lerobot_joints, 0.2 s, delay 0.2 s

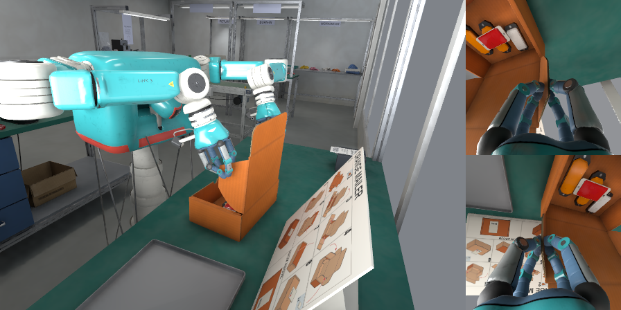R joints 82 57 -70 111 74 -73 7, 514 -163 192, 40 15 -90, 34 89 30, 3, tips 0 -8 124, 7 0 123, 0 8 124, -7 0 122. L joints 85 49 -71 110 71 -77 18, 501 109 192, 40 -14 -91, -39 86 -31, 8, tips 0 13 123, 5 0 122, 0 -8 123, -9 0 122. Torso joints 413. Base. Camera 857 -648 475, -52 77 -37, 82 57 5
{"right_j1.pos": 82.3, "right_j2.pos": 57.4, "right_j3.pos": -70.0, "right_j4.pos": 110.9, "right_j5.pos": 73.9, "right_j6.pos": -73.1, "right_j7.pos": 7.4, "right_grip.pos": 2, "right_thumb_x.pos": 0.0, "right_thumb_y.pos": -7.8, "right_thumb_z.pos": 123.7, "right_index_x.pos": 7.0, "right_index_y.pos": 0.0, "right_index_z.pos": 122.7, "right_middle_x.pos": 0.0, "right_middle_y.pos": 8.3, "right_middle_z.pos": 123.7, "right_ring_x.pos": -7.1, "right_ring_y.pos": 0.0, "right_ring_z.pos": 122.4, "left_j1.pos": 85.2, "left_j2.pos": 49.0, "left_j3.pos": -71.1, "left_j4.pos": 110.1, "left_j5.pos": 71.4, "left_j6.pos": -76.9, "left_j7.pos": 18.4, "left_grip.pos": 6, "left_thumb_x.pos": 0.0, "left_thumb_y.pos": 12.9, "left_thumb_z.pos": 122.7, "left_index_x.pos": 4.7, "left_index_y.pos": 0.0, "left_index_z.pos": 121.9, "left_middle_x.pos": 0.0, "left_middle_y.pos": -8.1, "left_middle_z.pos": 122.6, "left_ring_x.pos": -8.7, "left_ring_y.pos": 0.0, "left_ring_z.pos": 121.5, "t1.pos": 413.1, "forward.pos": 0.0, "left.pos": 0.0, "turn_left.pos": 0.0}

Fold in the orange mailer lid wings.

{"right_j1.pos": 87.2, "right_j2.pos": 47.5, "right_j3.pos": -72.1, "right_j4.pos": 108.1, "right_j5.pos": 69.6, "right_j6.pos": -87.1, "right_j7.pos": 41.3, "right_grip.pos": 0, "right_thumb_x.pos": 0.0, "right_thumb_y.pos": 11.0, "right_thumb_z.pos": 112.0, "right_index_x.pos": -15.3, "right_index_y.pos": 0.0, "right_index_z.pos": 107.2, "right_middle_x.pos": 0.0, "right_middle_y.pos": -17.4, "right_middle_z.pos": 105.3, "right_ring_x.pos": 14.7, "right_ring_y.pos": 0.0, "right_ring_z.pos": 107.3, "left_j1.pos": 90.5, "left_j2.pos": 38.4, "left_j3.pos": -73.7, "left_j4.pos": 104.0, "left_j5.pos": 70.1, "left_j6.pos": -90.2, "left_j7.pos": 50.2, "left_grip.pos": 0, "left_thumb_x.pos": 0.0, "left_thumb_y.pos": -3.7, "left_thumb_z.pos": 113.3, "left_index_x.pos": -16.3, "left_index_y.pos": 0.0, "left_index_z.pos": 105.4, "left_middle_x.pos": 0.0, "left_middle_y.pos": 15.2, "left_middle_z.pos": 106.1, "left_ring_x.pos": 11.2, "left_ring_y.pos": 0.0, "left_ring_z.pos": 107.5, "t1.pos": 409.5, "forward.pos": 0.0, "left.pos": 0.0, "turn_left.pos": 0.0}
